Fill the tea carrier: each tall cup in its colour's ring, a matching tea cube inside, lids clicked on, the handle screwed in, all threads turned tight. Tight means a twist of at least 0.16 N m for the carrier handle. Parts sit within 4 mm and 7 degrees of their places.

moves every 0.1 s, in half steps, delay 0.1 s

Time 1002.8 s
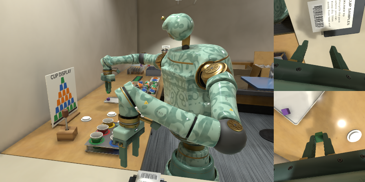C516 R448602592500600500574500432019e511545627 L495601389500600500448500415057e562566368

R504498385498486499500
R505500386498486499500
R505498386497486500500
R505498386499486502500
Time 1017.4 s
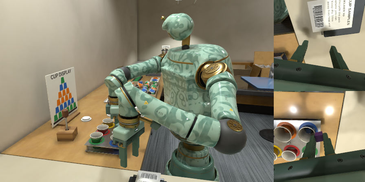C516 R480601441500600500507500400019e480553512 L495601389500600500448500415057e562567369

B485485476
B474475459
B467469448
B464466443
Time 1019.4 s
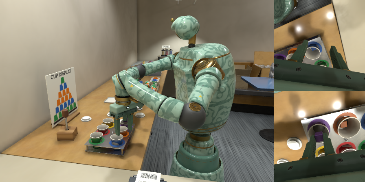C516 R485612492500600501483501401019e503559561 L487601438500600500429500429057e547567402

R502524501
R502512501500500500510
R500502500500500500503
hold
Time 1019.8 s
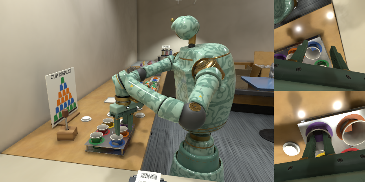C516 R485618492500600500483500401019e504563561 L487601438500600500429500429057e547566402

hold
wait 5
R500500503
hold
hold
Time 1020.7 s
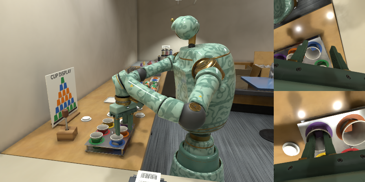C516 R485618492500600500483500401022e504563561 L487601438500600500429500429057e547566402

R503498500
hold
R502494501 L500498503
R500478500 L498500519
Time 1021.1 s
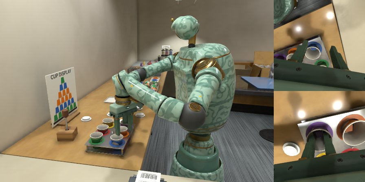C516 R485618492500600500483500401022e504563562 L487601438500600500429500429057e547566402

R501458506 L497500540500498500500
R504436525 L496502569500494500500
R507426550 L491504591500494500500
R510436580500494500500 L490504603500494500500e442510547
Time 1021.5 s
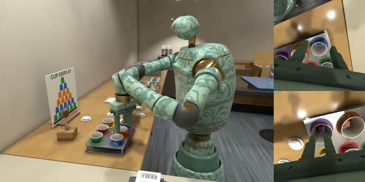C516 R485608495500600500483500401022e502558564 L486601448500600500431500427057e542567405

R514450601500490500534 L490504610500492500500e439510554
R516462612500488500500e483484612 L490504613500492500500e437506560
R517468613501488498500e493486610 L490504610502494501500e440502563
R516470615501490498500e501484611 L491504608502494501500e443502570
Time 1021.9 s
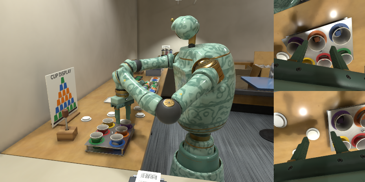C516 R488598516499600499490499401056e497552584 L483602471500600499435499424057e529568416

R516470615503490500500e511480608 L491504608500492500500e446502575
R516472615503490500500e519480607 L491504608500492500500e450502580
R516472615501490498500e527482608 L490504610502492501500e455502584
R516472615501490498500e535484606 L490506610502492501500e461502588
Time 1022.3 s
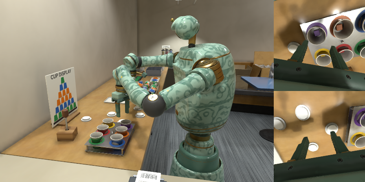C516 R491592539499600500497500400056e499549607 L481604494500600499439499421057e518568432

R516472612501490498500e545484604 L489508607503492500500e467502590
R516472612503492500500e553484600 L490516603502492501500e477510590
R516474605503492500500e557486590 L493526592502494501500e488518586
R513478585501492498500e552488571 L495534566e498526563
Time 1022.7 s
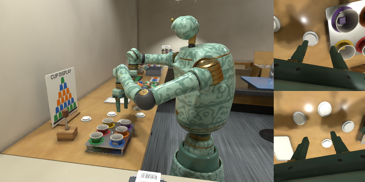C516 R494587562499600500503500400056e508546629 L479606516500600499444499417057e510568451

R510484560501494498500e537492548 L496534535e506528535
R504492531 L497524510
L500508500
R502500501
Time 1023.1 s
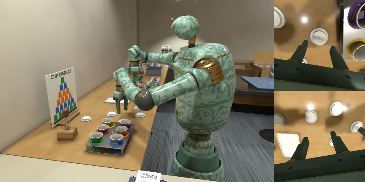C516 R496584573500600500507500400056e516545641 L478612523500600499445500417057e511573460

hold
hold
L500514500
L500532500
L499554502
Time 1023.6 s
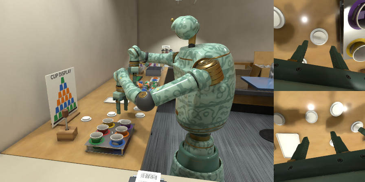C516 R496584573500600500507500400056e516544641 L478613523500600500445500417057e511574460

L499566502
L500562500
L500544500e518534509
L500524500
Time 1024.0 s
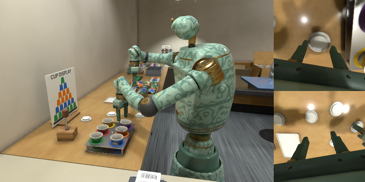C516 R496584573500600500507500400056e516544641 L478625523500600500445500417057e515582462

L502510501
hold
hold
L500500500500500500488
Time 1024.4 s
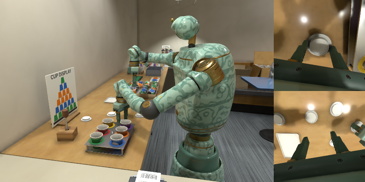C516 R496584573500600500507500400056e516544641 L478629523500600500444500417057e516585463

hold
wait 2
L503498500500500500497
hold
L500498500500500500497
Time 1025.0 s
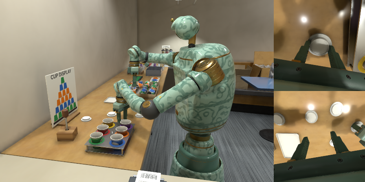C516 R496584573500600500507500400056e516545641 L478629523500600500445500417047e516584463

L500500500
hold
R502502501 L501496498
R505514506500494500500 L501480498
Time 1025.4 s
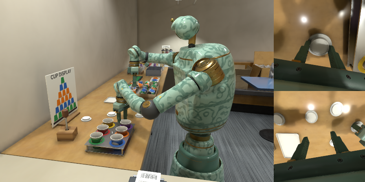C516 R496584573500600500507500400056e516544641 L478629523500600500445500417047e516584463

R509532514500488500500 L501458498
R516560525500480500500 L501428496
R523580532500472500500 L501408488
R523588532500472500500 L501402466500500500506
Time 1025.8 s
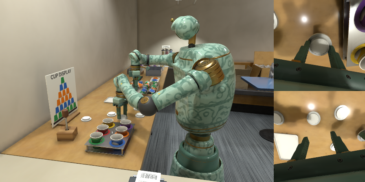C516 R498593577500600500518500402056e519550643 L478618522500600500445500417048e513579461

R518582526502478501500 L502410441e485438444
R509568514502488501500 L501434416e500454427
R504550505 L500456400e512470414
R502526501 L500478390e525486411
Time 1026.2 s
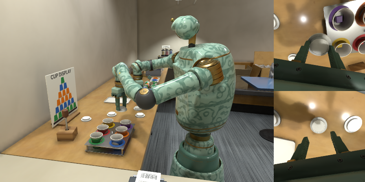C516 R501609581500600500531500405056e527561648 L478602509499600500444500417047e510567449

L499492384e535496414
L499498384e543500417
L501500383e546504422
L501500386e548506429
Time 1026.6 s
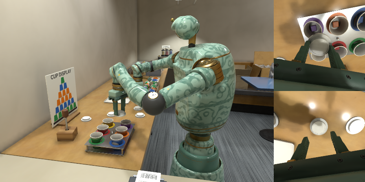C516 R501612581500600500531500405056e528563648 L478600485500600501444500417047e517566431

L501500386e549502434
L500500390e549500442
L499500394e547500450
L500504417e536502465
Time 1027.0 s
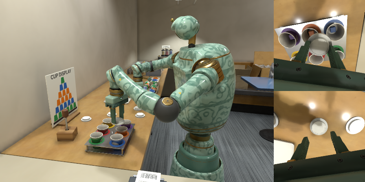C516 R501612581500600500531500405056e528563648 L478600462500600501444501417047e528567417

L500504443e527502478
R500500500 L502504471497500500500e513502490
L500500490
hold
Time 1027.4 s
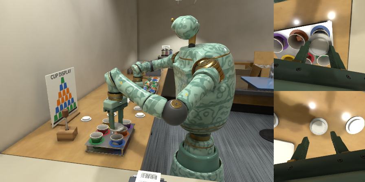C516 R501612581500600500531500405056e528563648 L478601452500600500444500417047e534567411

R500498500500498500500
hold
hold
hold
R502516501 L502508501
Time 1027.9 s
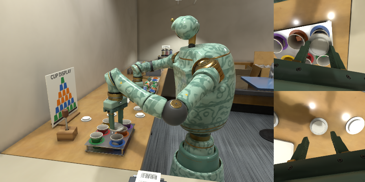C516 R501612581500600500532500405056e528563648 L477601452500600499445499417047e534567411

R503534502 L501520498
R505556504e518538499 L501534498
R502566504 L501542498
R503562502 L501540498
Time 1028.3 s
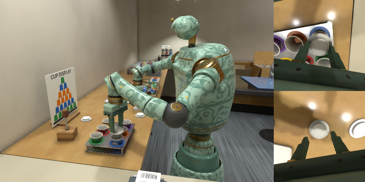C516 R502620582500600500532500405056e530567648 L478606451500600500444500417047e535570412

R502544501 L501530498
R502526501 L501522498
R502510501500502500488 L500518500
L500516500
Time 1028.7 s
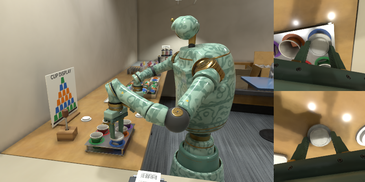C516 R502629582500600500532500405056e532573647 L478613451500600499444500417047e537574413

R500500500 L502518501
Le505518506
L502514501501500498500
R498500499500500500496
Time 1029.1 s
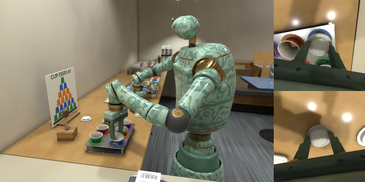C516 R502629582500600500531500405047e532573647 L478613451499600499445499417048e537576414

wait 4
L501506498
L501500498500500500510
L503498500500500500508
L502500501
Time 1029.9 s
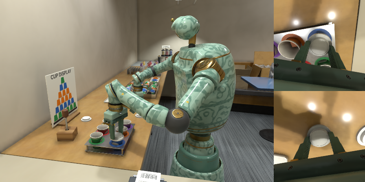C516 R502629582500600500531500405047e532573647 L478613451500600500445500417054e537576414

hold
R502496501 L500498500
R503482500 L500486500
R501460498 L502470497
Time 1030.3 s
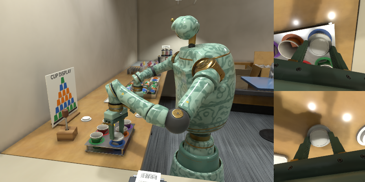C516 R502628582500600500531500405047e532573647 L478613451500600500445500417056e537576414

R499432494 L513454482
R498410486 L525448466
R495404466 L537458450
R491410446 L542472441
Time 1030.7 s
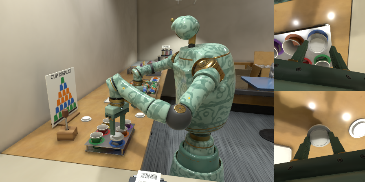C516 R502616581500600500531500405047e529566648 L480605448499600500445499417055e538570409

R489432422498498499500 L536484449
R485454404e423480420 L525490466
R482478394e427492405 L513496482
R481492393e436498399
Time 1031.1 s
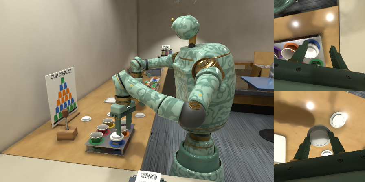C516 R499601566500600500532500405047e514558635 L487600438499600500445500417055e547565402

R482498391e445500396 L501500498
R482500391e455502396
R483500390e465502394
R481500388e473502392
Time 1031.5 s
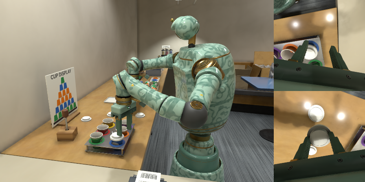C516 R495600544500600501532501405047e502557614 L488600437500600500445500417055e548565401

R482500391e482502394
R482502391e491504393
R482500391e499504392
R481500393e506502392
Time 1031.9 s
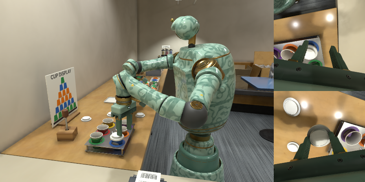C516 R491600520500600501531501405047e497557591 L488601437500600500445500417055e548565401

R482502394e515502394
R483504400497500500500e521502398
R486506422e523504417
R490508447
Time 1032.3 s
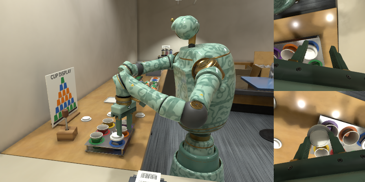C516 R487600499500600501531501405047e500557568 L488600437500600500445500417055e548565401

R495506474
hold
hold
hold
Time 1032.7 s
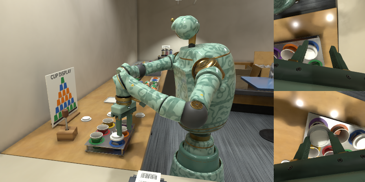C516 R486601491500600500531500405047e503557561 L488601437500600500445500417055e548565401

hold
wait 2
R499520502
R498540503
R499548504
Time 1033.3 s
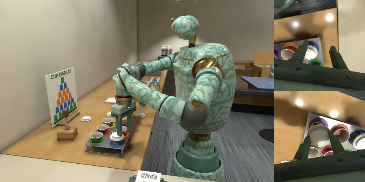C516 R486603491500600500532500405047e503558561 L488600437500600500445500417055e548565401

R499544504
R500536503
R500524500
R500518500
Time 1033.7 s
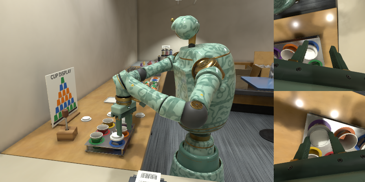C516 R485612492500600500532500405047e504564562 L488601437500600500445500417055e548565401

R502520501
R502520501
hold
R500516500501500498500
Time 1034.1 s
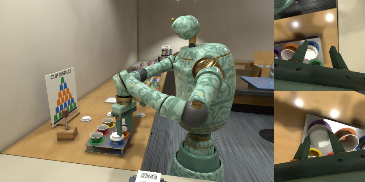C516 R485613492499600500531500405048e505565561 L488600437500600500445500417055e548565401

hold
hold
R502508501
R502500501500500500510
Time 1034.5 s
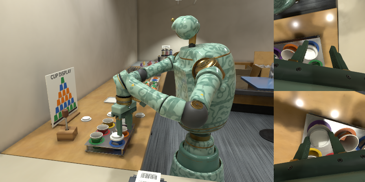C516 R485613492500600500532500405048e505564561 L488600437500600500445500417055e548565401

R502500501500500500507
hold
R502500501
hold
hold
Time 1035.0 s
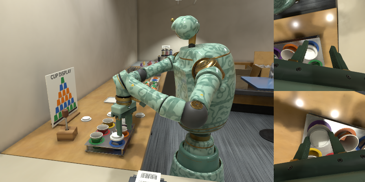C516 R485613492499600500532500405048e504564561 L488600437500600500445500417055e548565401

hold
hold
R500498500 L502500504
R500482503 L504500521e490508507
